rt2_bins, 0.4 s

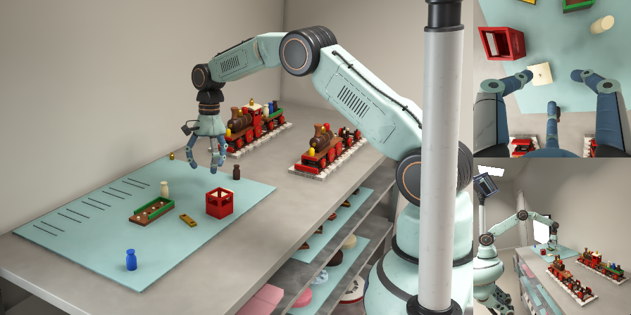R 599 -93 102, -7 11 -99, 79 -61 -12, 69, tips 0 -43 147, 37 21 147, -37 21 147. Base. Camera -183 981 683, 50 -78 -39, -84 -54 1

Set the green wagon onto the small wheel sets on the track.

0 154 197 112 114 123 147 131 128 128 128 128 128 128 128 128 128 128 128 128
